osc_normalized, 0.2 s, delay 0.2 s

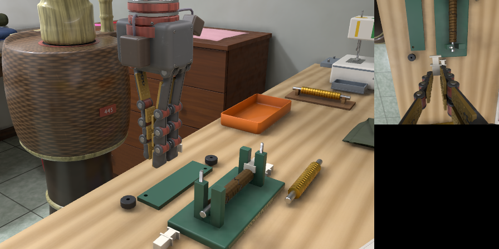R 712 -290 152, 0 1 -100, 100 9 0, 15. Camera 1055 -620 383, -61 70 -38, 75 66 1

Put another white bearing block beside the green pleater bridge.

[-0.027, -0.015, -0.266, 0.000, 0.000, 0.000, 0.86]
